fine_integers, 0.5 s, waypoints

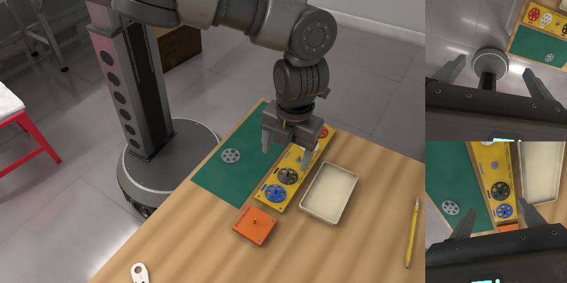R 625 -279 84, 0 0 -100, 100 -7 0, 80. L 527 34 301, 0 0 -100, 0 -100 0, 110. Camera 750 -733 628, -38 56 -74, 85 53 -4
62495,-27939,8437,22937,21462,64,8049,52661,3414,30056,31412,-1,-22,11000

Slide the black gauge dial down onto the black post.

58259,-30000,12855,22939,21463,63,11000,52625,3379,30083,31414,-2,-8,11000
